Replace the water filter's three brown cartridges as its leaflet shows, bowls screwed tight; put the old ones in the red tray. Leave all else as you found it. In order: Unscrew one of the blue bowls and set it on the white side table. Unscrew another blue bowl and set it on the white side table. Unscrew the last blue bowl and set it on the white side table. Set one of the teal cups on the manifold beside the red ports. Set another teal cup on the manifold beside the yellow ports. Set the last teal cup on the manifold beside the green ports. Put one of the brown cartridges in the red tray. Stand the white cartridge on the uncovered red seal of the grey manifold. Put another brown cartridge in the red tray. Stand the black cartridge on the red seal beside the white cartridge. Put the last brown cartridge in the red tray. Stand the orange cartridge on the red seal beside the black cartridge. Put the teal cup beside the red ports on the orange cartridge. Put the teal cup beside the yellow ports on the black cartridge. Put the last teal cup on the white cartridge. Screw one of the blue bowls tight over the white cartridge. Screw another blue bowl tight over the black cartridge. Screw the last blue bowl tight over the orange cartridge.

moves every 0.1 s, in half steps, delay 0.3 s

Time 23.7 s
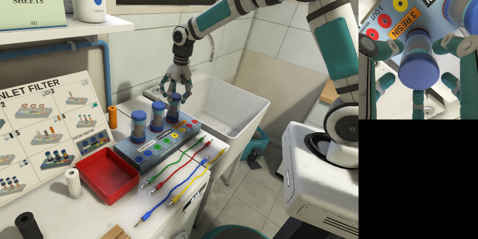C535 R514604452500600500436500577070t500457647i541487646m526535646r475535646l459486646e580487396

R502498498500606500500
R502498498500604500500
R502498498500604500500
R502498500500606500500
R502498500500606500500
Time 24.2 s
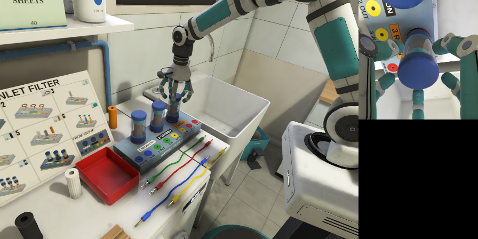C535 R514604452500600500527500596070t500457647i541487646m526535646r475535646l459486646e580487396

R502498500500604500500
R502498498500604500500
R502498498502606500500t500501500m499500500
R502498500502606500500t500505500i497501500m497497500r502497500l504501500
R500498500500598500500t500508500i493502500m495494500r504494500l507502500
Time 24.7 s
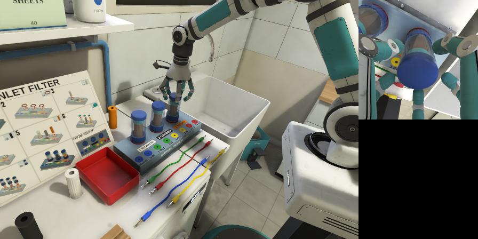C535 R514604452500600500595500532070t500457647i541487646m526535646r475535646l459486646e580487397

R502500500500534500500t500510500i490503500m494492500r506492500l510503500
R502500498500452500500t500505500i490503500m494492500r506492500l510503500
R502498498500404500500t500505500i496502500m497496500r503497500l504502500
R502496498500392500500t500502499
R502498498500392500500t500515494i482506492m488484492r512484492l518507492
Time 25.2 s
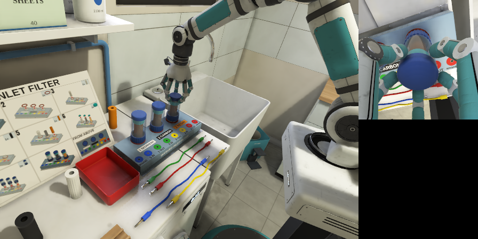C535 R514604452500600500596500471054t500465647i534489646m521529647r479529646l466488646e580487397

R502498498500392500500t500526487i467510481m479472480r521472481l533512481
R502496500500392500500t500529484i463512476m476468475r523468476l537513476
R504494501500394500500t500527485i465511478m477469476r522470477l535513477
R504494501500394500500t500526486i466511479m478470478r522471479l534512479
R504494501500392500500m477470477r523471478l534513478
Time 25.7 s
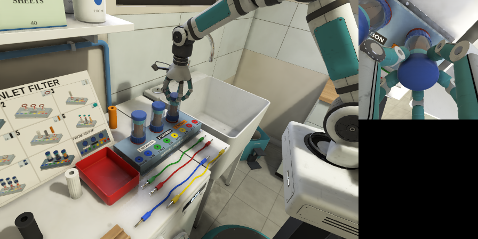C535 R514605452500600500577500564048t500468646i530490646m519526646r480526646l470489646e580487396

R504494501500392500500t500527485i465511477m476469476r523470477l535513477
R504494501500392500500
R502494500500392500500
R502494500498392500500
R502494500498394500500t500527485i464511477m476469475r524469476l536513477
